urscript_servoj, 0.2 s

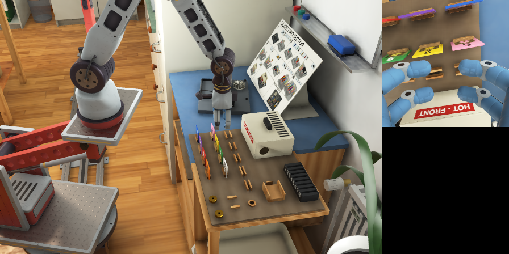R joints -1 26 123 2 30 -101, 733 12 102, 1 2 -100, -18 98 1, 30, tips 18 -23 130, 18 23 131, -18 23 131, -18 -23 131. Torso joints 412. Base. Camera 821 -1081 924, -14 78 -61, 99 17 -1
servoj([-0.0179, 0.4539, 2.1476, 0.0324, 0.5322, -1.7621])
rq_move(195)
set_thumb([0.018, -0.023, 0.130])
set_index([0.018, 0.023, 0.131])
set_middle([-0.018, 0.023, 0.131])
set_ring([-0.018, -0.023, 0.131])
set_torso([0.412])
set_base([0.000, 0.000, 0.0000])

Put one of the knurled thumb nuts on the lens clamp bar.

servoj([0.1260, 0.4840, 2.1180, 0.0181, 0.5331, -1.9287])
rq_move(194)
set_middle([-0.018, 0.022, 0.131])
set_base([0.000, 0.000, -0.0004])
